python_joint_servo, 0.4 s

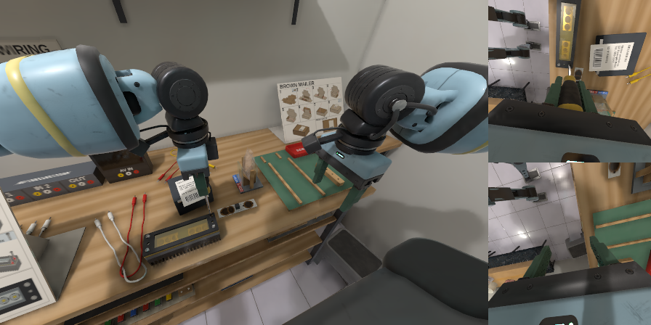R joints 134 71 -85 133 -71 101 -26, 350 -301 191, -1 0 -100, 100 0 -1, 75. L joints 135 7 -93 86 108 -90 -19, 471 -34 194, 0 -1 -100, 99 -12 0, 29. Torso joints 406. Base. Head -21 39. Camera 193 -31 472, 72 -28 -63, -36 -93 0
right.servo_j([2.334, 1.240, -1.491, 2.315, -1.242, 1.767, -0.458])
right.gripper.move(0.075)
left.servo_j([2.353, 0.121, -1.626, 1.495, 1.889, -1.572, -0.323])
left.gripper.move(0.029)
torso.move(0.406)
base.move(0.000, 0.000, 0.000)
head.move(-0.368, 0.684)

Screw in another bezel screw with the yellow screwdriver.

right.servo_j([2.335, 1.239, -1.490, 2.314, -1.241, 1.768, -0.459])
left.servo_j([2.293, 0.119, -1.555, 1.486, 1.824, -1.627, -1.205])
left.gripper.move(0.000)
